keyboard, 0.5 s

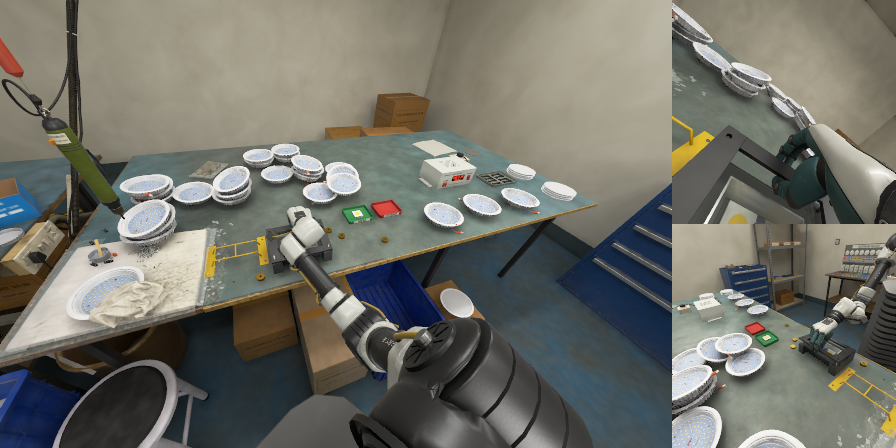R -128 566 626, -14 91 40, -31 -42 85, 16, tips 15 30 123, 23 61 124, 6 61 124, -9 40 59, -22 40 54. Base. Head -45 38. Camera 643, 3 66 75, 100 -5 0

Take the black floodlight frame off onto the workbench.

> d1 r5 s1 i17 j6 x2
